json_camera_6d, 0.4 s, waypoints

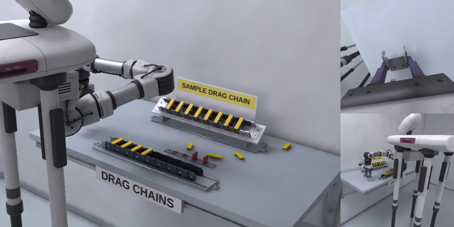R -354 6 1988, -4 93 37, 56 -29 78, 54. Base. Camera 1674, 4 -93 -37
{"arm": {"position": [-0.354, 0.006, 1.988], "rotation": [-0.829, -0.238, 0.505, 0.557, -0.291, 0.778], "gripper": 0.054}, "base": [0.000, 0.000, 0.000]}

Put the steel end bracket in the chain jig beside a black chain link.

{"arm": {"position": [-0.218, 0.026, 1.931], "rotation": [-0.825, -0.236, 0.514, 0.565, -0.284, 0.775], "gripper": 0.042}, "base": [0.000, 0.000, 0.000]}
